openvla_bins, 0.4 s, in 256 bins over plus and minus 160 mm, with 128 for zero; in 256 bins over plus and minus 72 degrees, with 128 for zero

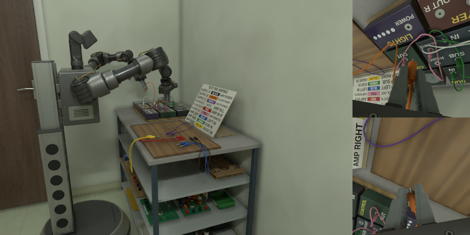R -55 -104 1642, 6 87 49, -54 44 -72, 12. L -236 -228 1960, 45 89 -3, 36 -15 92, 12. Base. Camera 501, 0 -97 -26

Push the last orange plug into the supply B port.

57 107 170 145 180 160 0 97 117 209 134 104 121 0 128 128 128
